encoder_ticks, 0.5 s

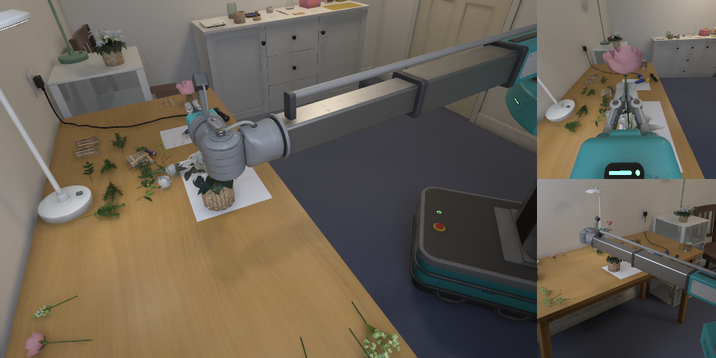R joints -51 293 289 -92 -93 -90, 868 690 294, 74 -67 4, -67 -74 0, 1. Torso joints 537. Camera 472 1200 576, 33 -72 -61, -93 -37 -6
1473,293,289,998,994,1021,1,537

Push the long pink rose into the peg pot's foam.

1487,293,289,998,1009,1022,0,537
